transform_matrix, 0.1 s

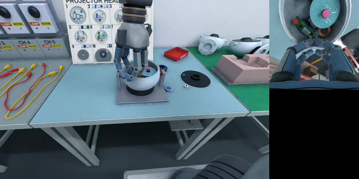R 616 180 863, -12 10 -99, -65 -76 0, 4, tips 19 -10 147, 18 10 147, -18 11 146, -18 -10 147. Base. Head -4 43. Camera 317 184 1071, 73 -5 -68, -7 -100 0
matrix: 0.748 -0.653 -0.119 0.616 -0.645 -0.758 0.097 0.180 -0.154 0.004 -0.988 0.863; gripper: 0.004; thumb: 0.019 -0.010 0.147; index: 0.018 0.010 0.147; middle: -0.018 0.011 0.146; ring: -0.018 -0.010 0.147
base: 0.000 0.000 0.000
head: -0.068 0.752

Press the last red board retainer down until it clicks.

gripper: 0.000; thumb: 0.019 -0.005 0.147; index: 0.018 0.004 0.147; middle: -0.018 0.006 0.146; ring: -0.018 -0.005 0.147
head: -0.070 0.752
